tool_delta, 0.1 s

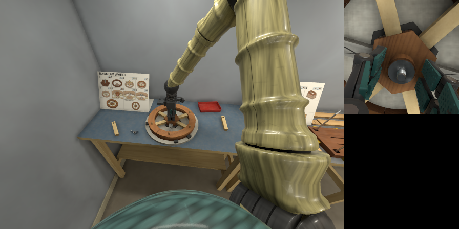R -3 585 619, 0 100 0, -11 0 -99, 56. Base. Head -24 43. Camera 646, 0 68 73, 100 0 0

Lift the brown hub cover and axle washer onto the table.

R500500503500500500500 B500500500
